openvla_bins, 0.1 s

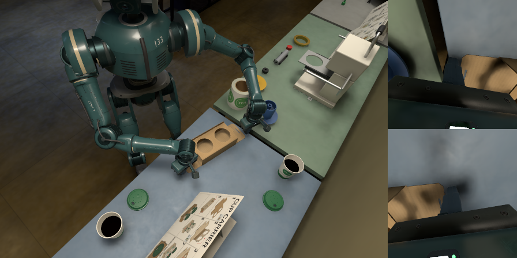R -49 192 1041, -11 56 82, -73 52 -45, 0. L 273 12 1183, -4 52 85, -88 39 -27, 0. Base. Camera 1769, 6 -55 -83

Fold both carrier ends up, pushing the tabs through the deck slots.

130 127 130 128 129 129 0 125 130 127 128 128 128 1 128 128 128
